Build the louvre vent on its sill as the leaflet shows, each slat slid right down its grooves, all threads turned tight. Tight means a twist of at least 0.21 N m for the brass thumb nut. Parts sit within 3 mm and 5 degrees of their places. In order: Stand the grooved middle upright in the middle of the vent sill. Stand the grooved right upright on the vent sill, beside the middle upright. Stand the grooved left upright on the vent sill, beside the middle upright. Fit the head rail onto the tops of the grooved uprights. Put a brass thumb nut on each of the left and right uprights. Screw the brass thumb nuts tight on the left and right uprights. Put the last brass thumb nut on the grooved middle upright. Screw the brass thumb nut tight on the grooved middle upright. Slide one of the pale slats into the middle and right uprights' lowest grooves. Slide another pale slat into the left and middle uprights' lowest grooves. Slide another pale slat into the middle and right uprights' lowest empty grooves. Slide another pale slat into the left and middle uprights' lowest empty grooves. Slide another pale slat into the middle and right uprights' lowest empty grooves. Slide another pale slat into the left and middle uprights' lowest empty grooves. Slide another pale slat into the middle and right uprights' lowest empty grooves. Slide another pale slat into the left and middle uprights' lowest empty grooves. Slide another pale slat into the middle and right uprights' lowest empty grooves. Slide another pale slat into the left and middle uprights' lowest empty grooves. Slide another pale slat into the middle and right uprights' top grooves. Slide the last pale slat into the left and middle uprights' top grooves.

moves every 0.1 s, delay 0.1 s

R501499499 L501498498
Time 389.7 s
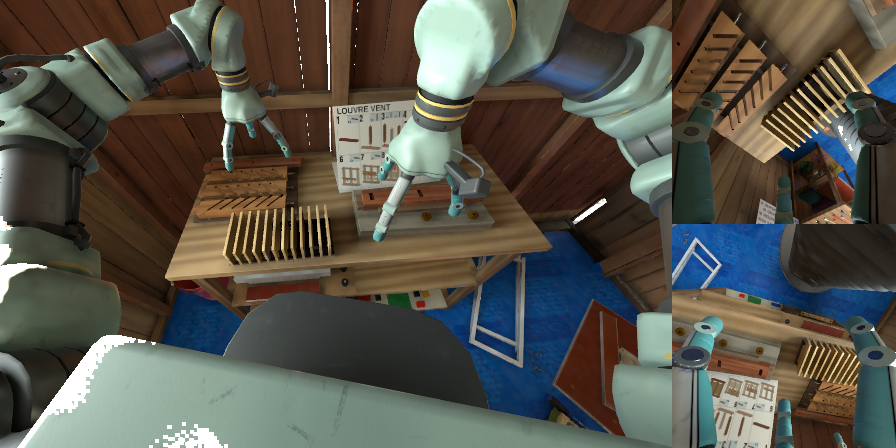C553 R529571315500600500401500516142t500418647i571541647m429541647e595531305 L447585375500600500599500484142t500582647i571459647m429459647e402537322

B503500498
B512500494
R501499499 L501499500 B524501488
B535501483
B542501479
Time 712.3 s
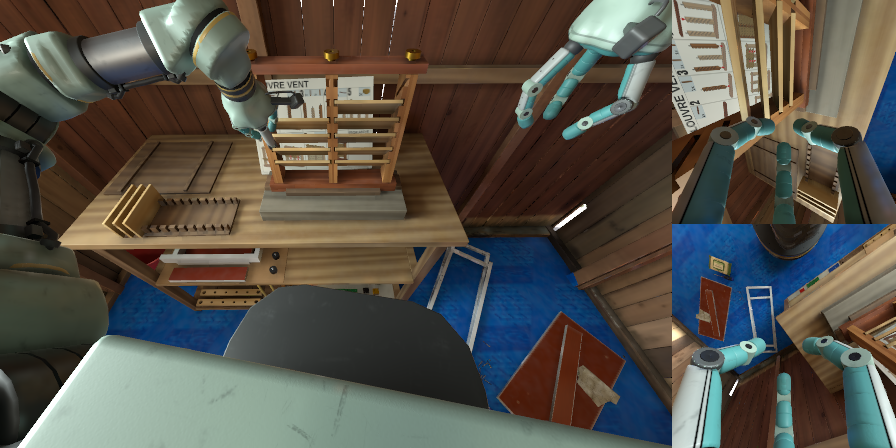C553 R581543334501600500456501590048t500467647i528516647m472516647e614502275 L455572370499588548553541426025t500521647i518490646m482489646e394531316

L437520495490480491500
L437520495490480491500
L438520495490480492500
L438520495490480493500
L438520495490480494500
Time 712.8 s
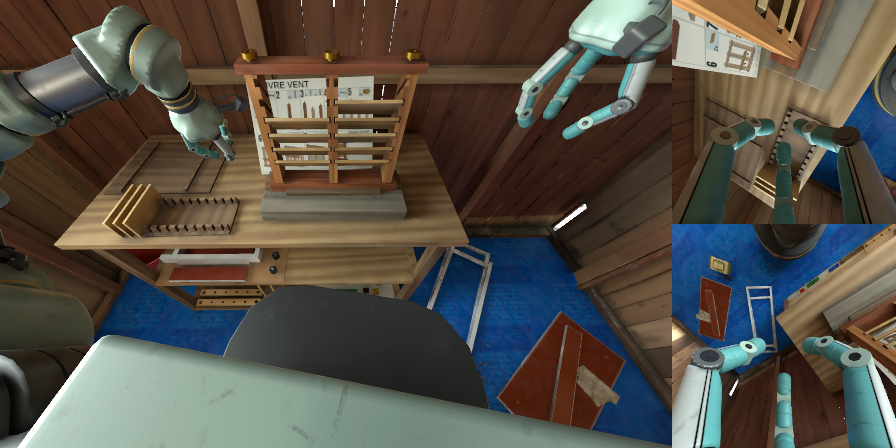C553 R581543334501600500456501590048t500467647i528516647m472516647e614502275 L430581368500594535576523440025t500521647i518490646m482489646e377540302

L438520495490480494500
L437520495490480495500
L438520494491480496500
L437521494491480497500
L438521494492481497500
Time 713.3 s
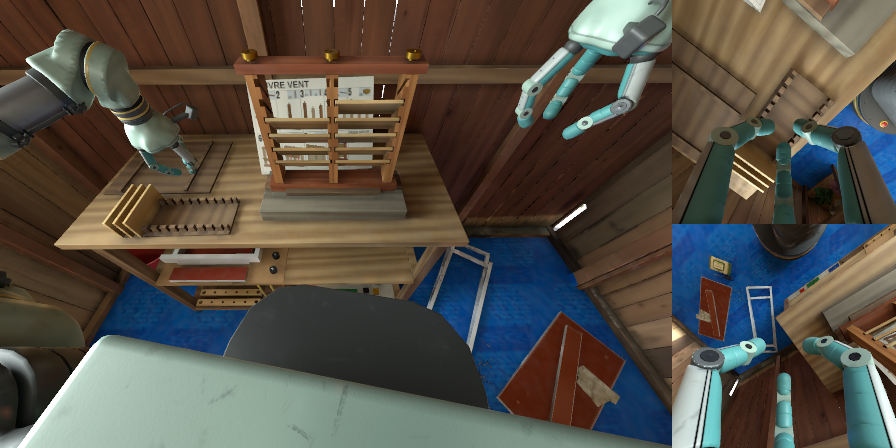C553 R581543334501600500456501590048t500467647i528516647m472516647e615502275 L399592365500598518594506467025t500521647i518490646m482489646e369544292

L438520495492482498500
L438520495492484498500
L439520495493485499500
L439520494493486500500
L441520495494487500500
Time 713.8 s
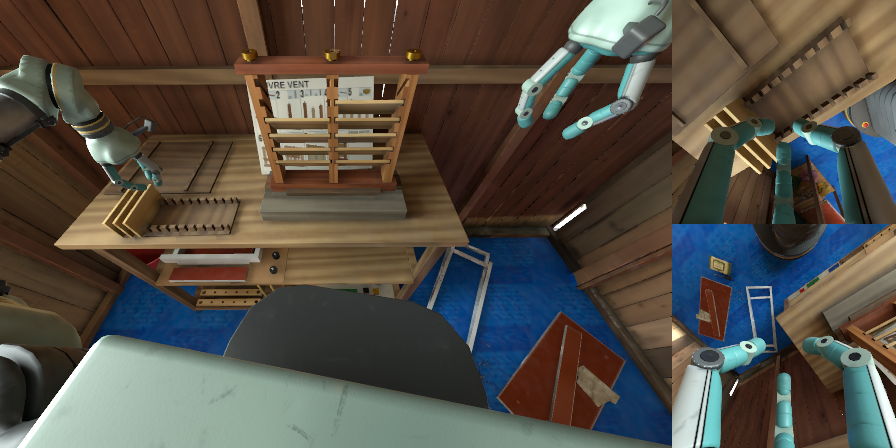C553 R581543334501600500456501590048t500467647i528516647m472516647e615502275 L373601363501600507599500490025t500521647i518490646m482489646e367547289

L446520495495490500500
L463522496497494501500
L481521497499497501500
L495514499
L500506499
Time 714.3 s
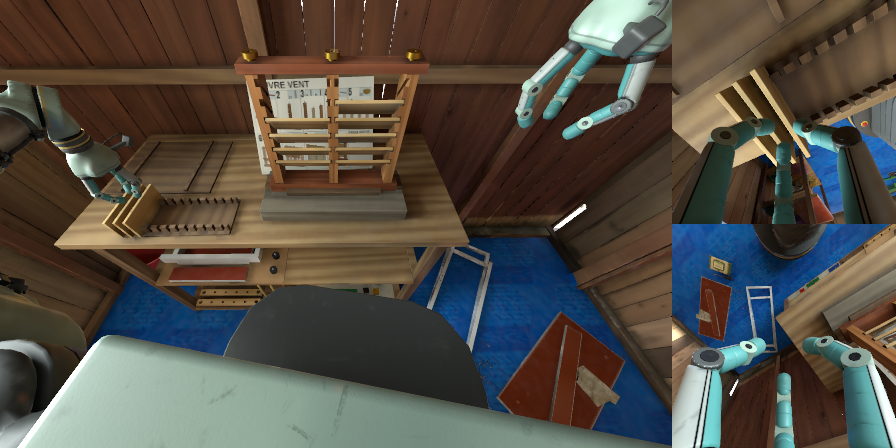C553 R581543334501600499456501590048t500467647i528516647m472516647e615502275 L353613361501600500600499504025t500521647i518490646m482489646e370550292

hold
hold
hold
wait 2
L502498498
L503497498
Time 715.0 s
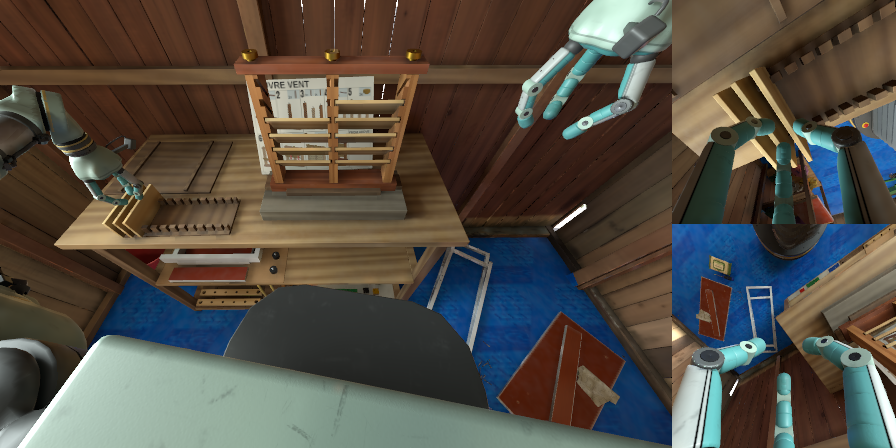C553 R581543334501600499456501590048t500467647i528516647m472516647e615502275 L353614361501600500600499504025t500521647i518490646m482489646e369551292

hold
hold
hold
L501504499
L501510499500500501500
L501514499
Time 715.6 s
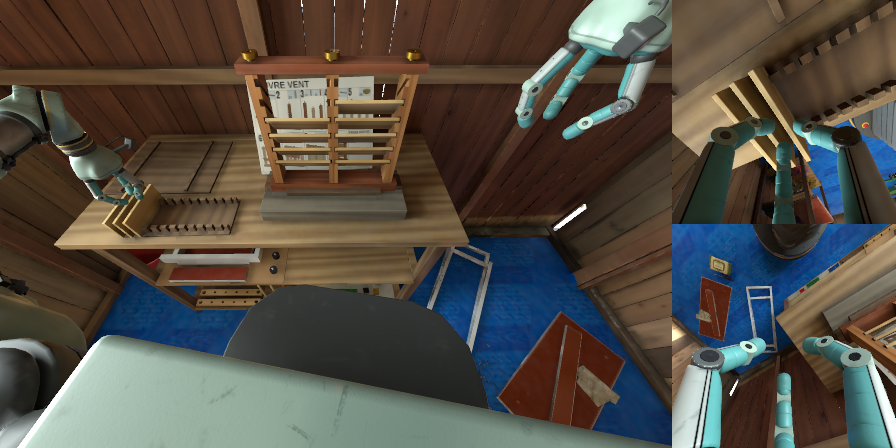C553 R581543334501600499456501590048t500467647i528516647m472516647e615502275 L353613361501600500600499504025t500521647i518490646m482489646e369551292

L501513499
L501511499
L501509498
L501505498
hold
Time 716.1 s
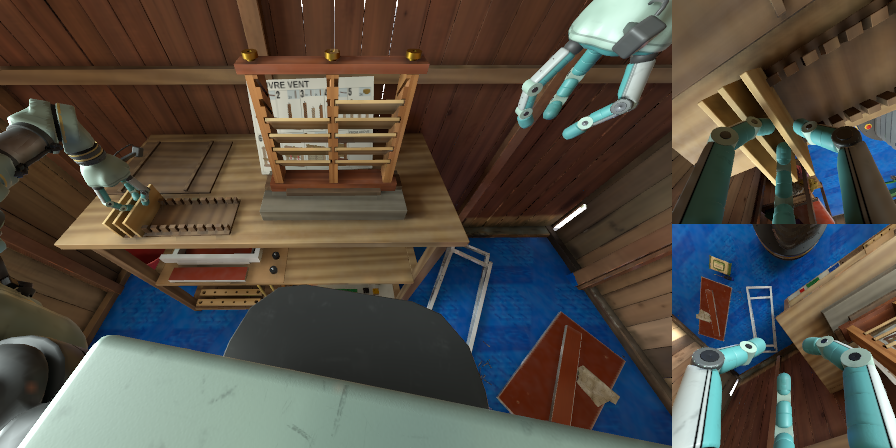C553 R581543334501600499456501590048t500467647i528516647m472516647e615502275 L353620361500600500600500504025t500521647i518490646m482489646e370553293

L501499499
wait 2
Lt500496501i497502500m503502500
hold
Lt500496501i496502500m503502500
Lt500496501m503502500
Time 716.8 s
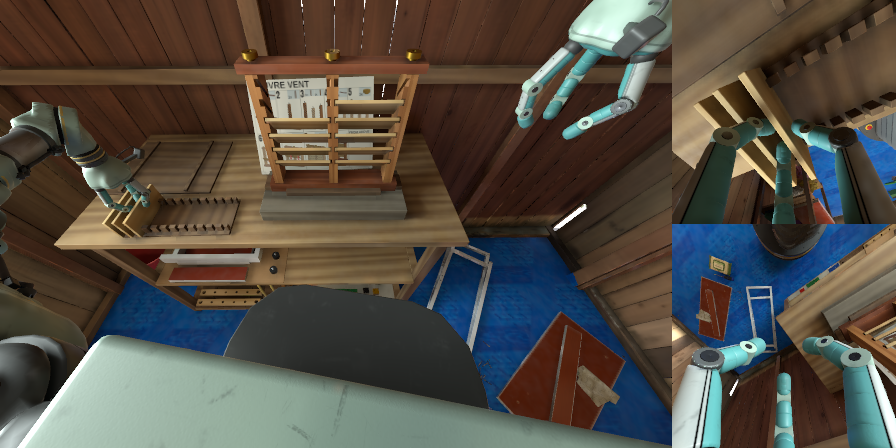C553 R581543334501600499456501590048t500467647i528516647m472516647e615502275 L353621361500600500600500504022t500519647i517490647m483490646e370554293

Lt500495500i498501500
Lt500493499
Lt500492498
Lt500491497i499501500
Lt500490496i499503500m501503500
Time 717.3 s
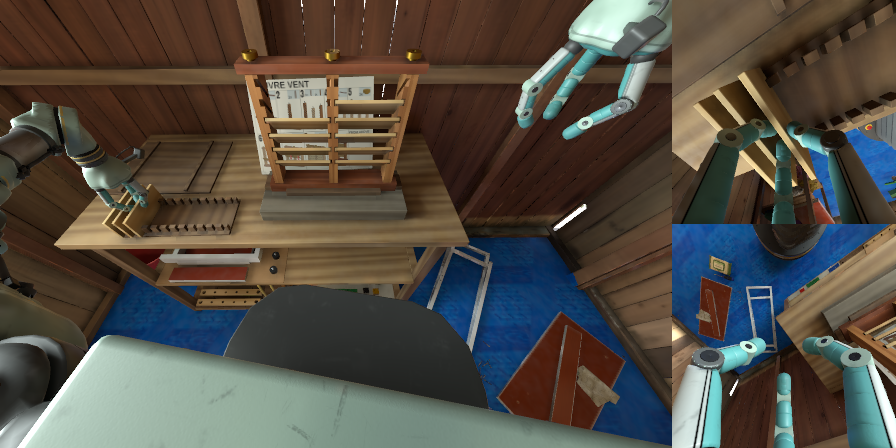C553 R581543334501600499456501590048t500467647i528516647m472516647e615502275 L353621361500600500600500504014t500512648i514491647m486491647e370554293

Lt500489494i498505499m501505499
Lt500488494i498507499m502507499
Lt500487493i498508497m502508497
Lm503509497
L501496499
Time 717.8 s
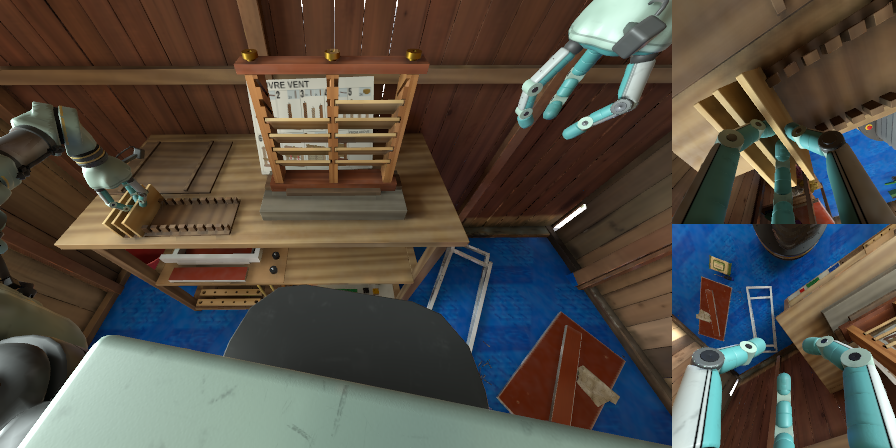C553 R581543334501600499456501590048t500467647i528516647m472516647e615502275 L353621361500600500600500504012t500510647i513490647m486490647e370554293

L501487499
L501475499
L506464498501501500500
L513459498502503500500
L529459498505510500500
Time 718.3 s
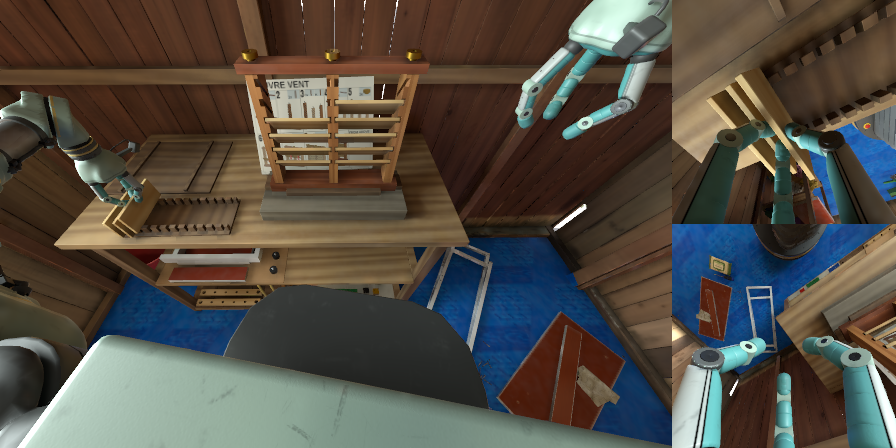C553 R581543334501600499456501590048t500467647i528516647m472516647e615502275 L353615361500600500600500504012t500510647i513490647m487491647e369551292

L543462499509519501500
L553465498513527503500
L556467498516533504500
L556468498517536506500
L555469499518538508500
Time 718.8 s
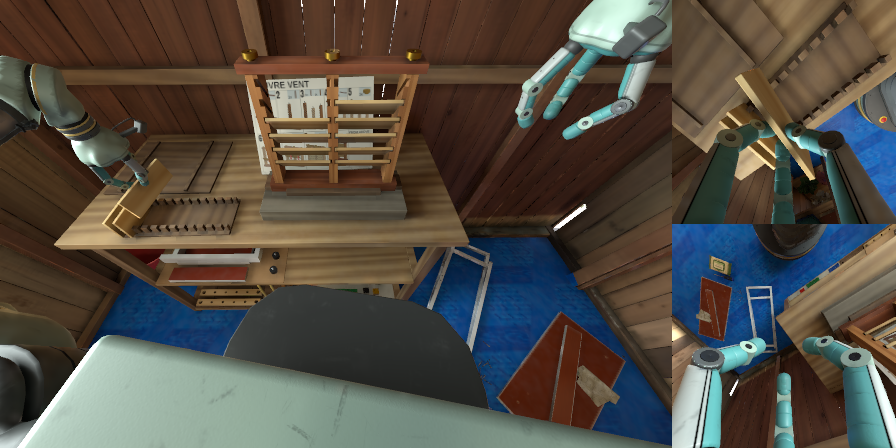C553 R581543334501600499456501590048t500467647i528516647m472516647e615502275 L371598362499599515597505475012t500510647i513490647m487491647e364547283

L554470499519538511500
L553470498519538513500
L553470498519537515500
L553470498519535517500
L554470498518533519500
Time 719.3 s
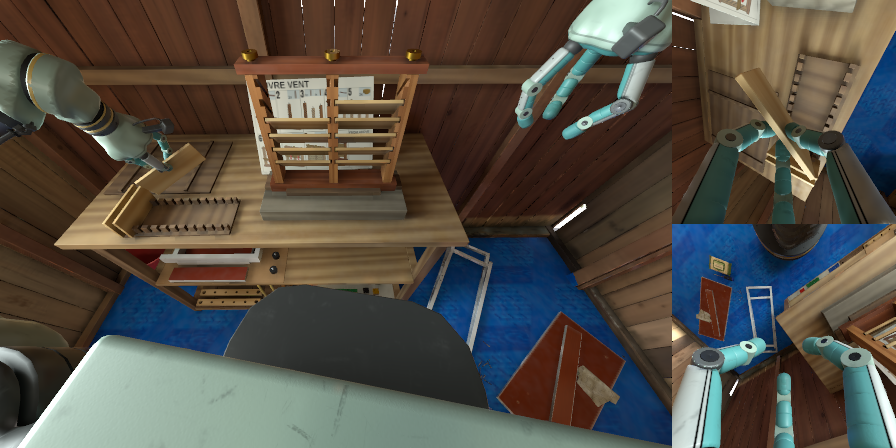C553 R581543334501600499456501590048t500467647i528516647m472516647e615502275 L395585362499590543564534431012t500510647i513490647m487491647e361547277

L556469499518532521500
L557468499517529521500
L557469499515524519500e515486529
L557468499510516514500e521480537
L557468500506510508500e528474542
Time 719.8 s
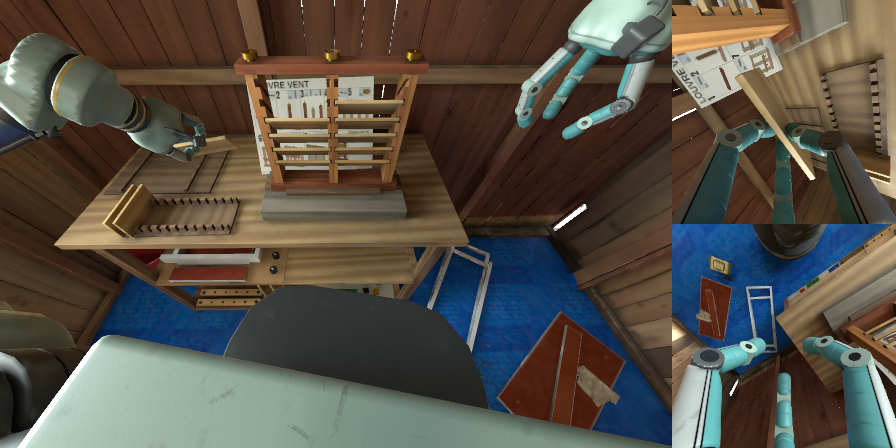C553 R581543335501600499456501590048t500467647i528516647m472516647e615502275 L417573363499576565517564425012t500510647i513490647m487491647e365544284

L557467500
L557467500501502501500
L557467500
L557468500
L557468500
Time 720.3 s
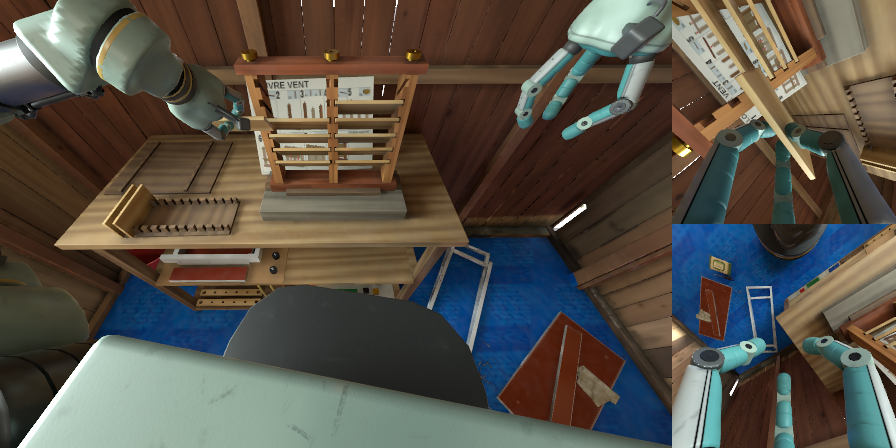C553 R581543334501600499456501590048t500467647i528516647m472516647e614502275 L444558364500571570501570429012t500510647i513490647m487491647e379531302

L557468499
L555468500
L550471500
L537482504
L522494506
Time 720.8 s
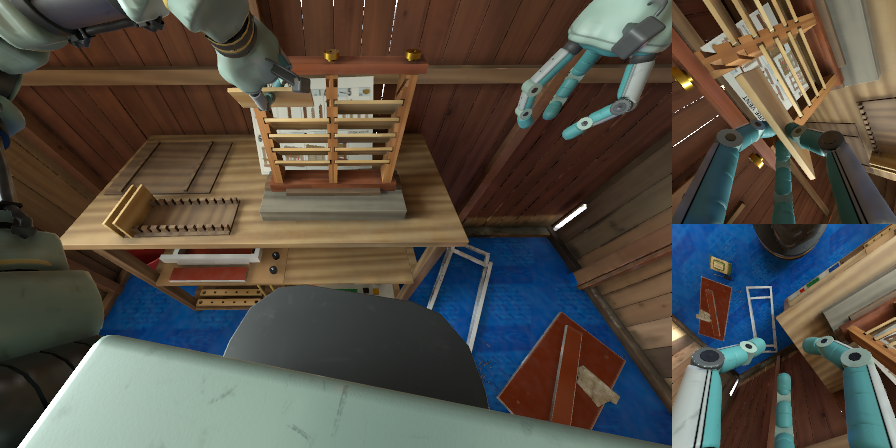C553 R581544334501600499456501590048t500467647i528516647m472516647e614502275 L467546364500571570501570429012t500510647i513490647m487491647e401515315

L508501506
hold
L499499500
L500498499501500500500
hold
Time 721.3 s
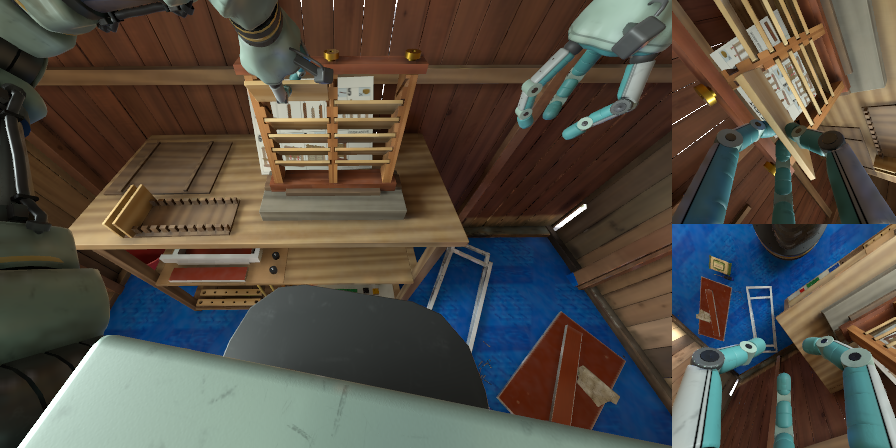C553 R581543334501600499456501590048t500467647i528516647m472516647e614502275 L475543367500571570501570429012t500510647i513490647m487491647e407514317

hold
hold
L499499499
L498499499
L497499499
hold
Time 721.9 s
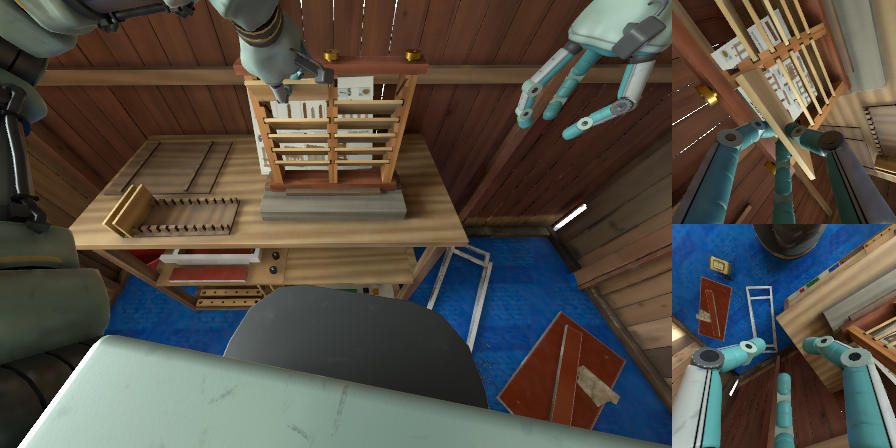C553 R581543334501600500456501590048t500467647i528516647m472516647e614502275 L475543367499571571501571429012t500510647i513490647m487491647e407514317

hold
hold
L501502502501500501500
L502506506503500501500
L502508509
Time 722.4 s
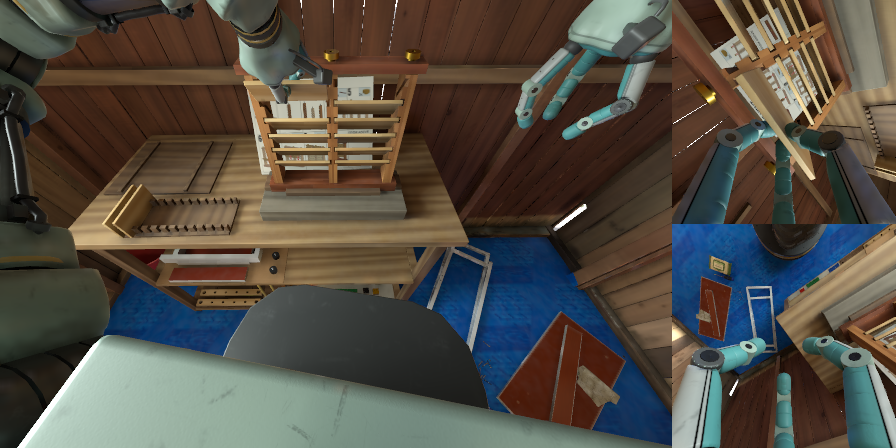C553 R581543334501600500456501590048t500467647i528516647m472516647e614502275 L475544367499570571501571430012t500510647i513490647m487491647e406514317

L501509510502499501500
L500509509501499500500
L499511509e501506503
L499513511
L499516513
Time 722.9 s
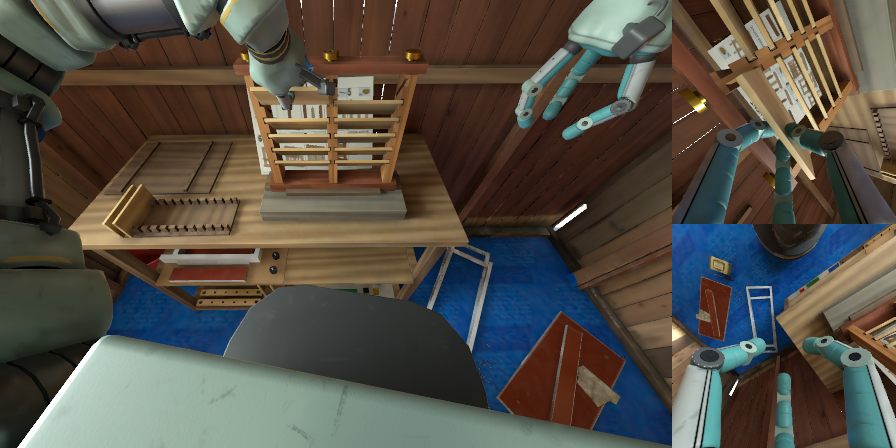C553 R581543334501600499456501590048t500467647i528516647m472516647e614502275 L475549372498569573501573431012t500509647i513490647m487491647e407517319

L499518515
L500518517
L499517517
L499515515
L499510509
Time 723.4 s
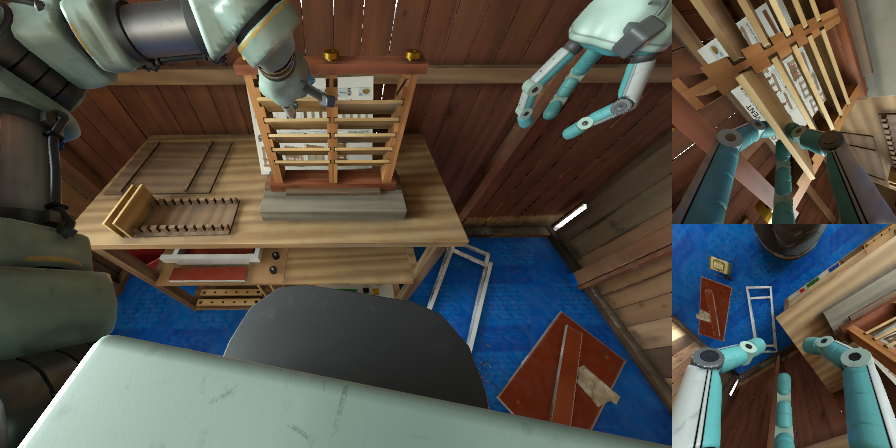C553 R581543334501600500456501590048t500467647i528516647m472516647e614502275 L475557380498569573501573431012t500509647i513490647m487491647e408522321

hold
hold
hold
L500499499t500491495i498505498m503505498
L500500500t500497498i500502499m501502499
Lt500501500i501500500m499500500
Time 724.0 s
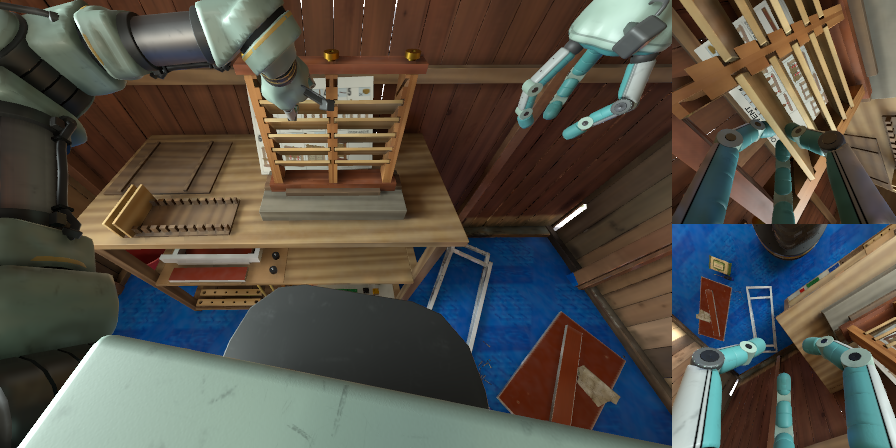C553 R581543334501600500456501590048t500467647i528516647m472516647e614502275 L475559382498569573501573431012t500509647i514490647m487490647e408524322

L500498498t500502500i502499500m498499500
L500490489t500503500i503499500m497499500
L497482480t500504500i504498500m495499500
L484482474499499498500t500509500i507498500m493498500
L468490475497496496500i505499500m496499500
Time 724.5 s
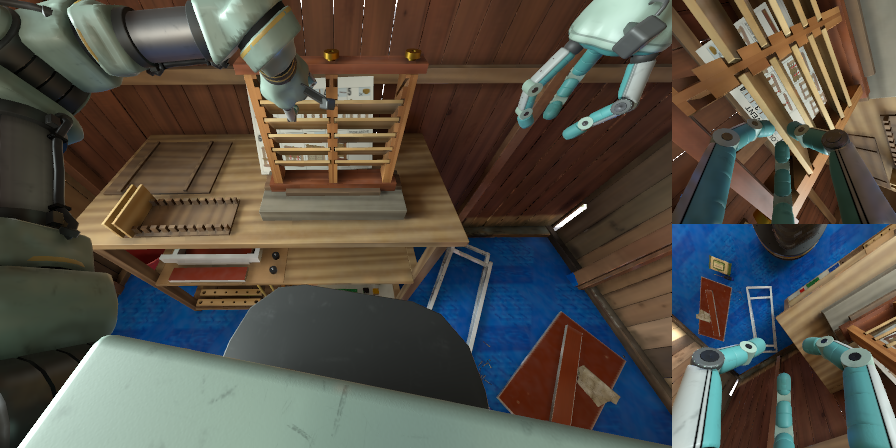C553 R581543334501600499456501590048t500467647i528516647m472516647e614502274 L475558380498569573501573431018t500513647i516488647m485488647e407522321

L452506482495493493500t500505499i501501500m500501500
L443518489493489490500i498502500
L438525494491487488500i497502500
L437526494490485487500e456532473
L438526494489483486500i499501500m501501500e460532472
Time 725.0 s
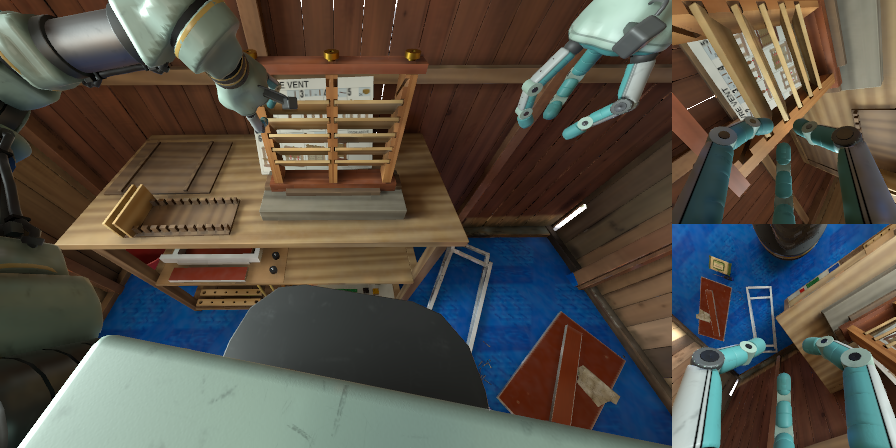C553 R581543334501600500456501590048t500467647i528516647m472516647e614502275 L455560372498574567517566427027t500521646i519489647m481489647e390527312

L438525493488481486500
L439525494488479486500
L439525494487478486500
L439526494487477487500
L438526494486476487500
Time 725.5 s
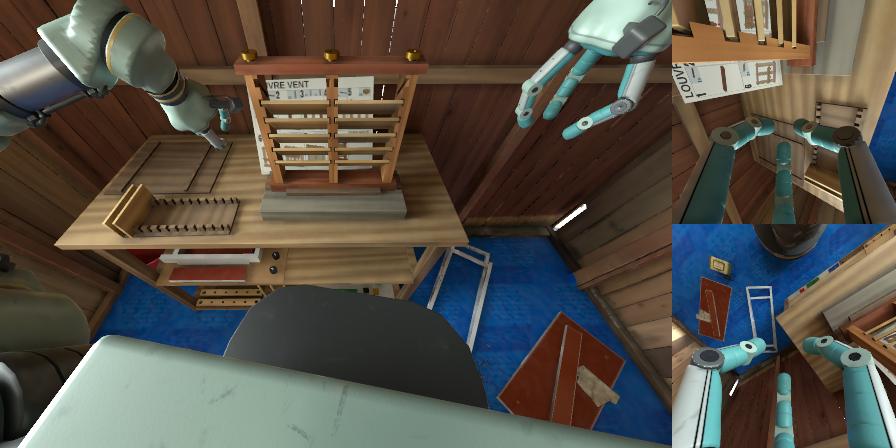C553 R581543334501600500456501590048t500467647i528516647m472516647e615502275 L428572369498585552551545427025t500521646i518489647m482490647e374539298

L438526494487476488500
L439525494487475489500
L439525494487475491500
L439525494486474492500
L439526494487475493500
